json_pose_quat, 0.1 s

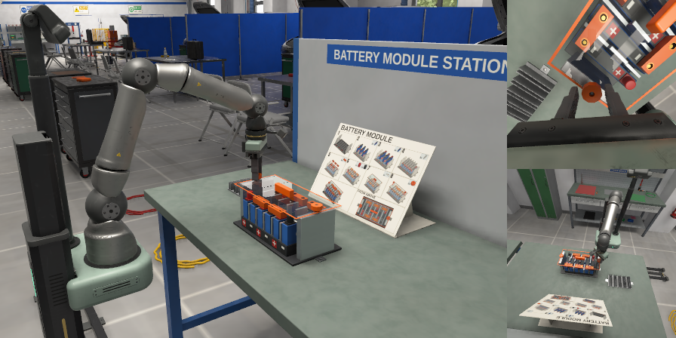R 510 -70 159, 0 0 -100, -70 -71 0, 42. Base. Camera -237 -1271 634, 50 81 -31, 85 -53 -2
{"arm": {"position": [0.510, -0.070, 0.159], "rotation": [0.001, -0.925, 0.380, 0.000], "gripper": 0.042}, "base": [0.000, 0.000, 0.000]}

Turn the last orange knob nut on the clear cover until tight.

{"arm": {"rotation": [0.001, -0.985, 0.171, 0.000]}}
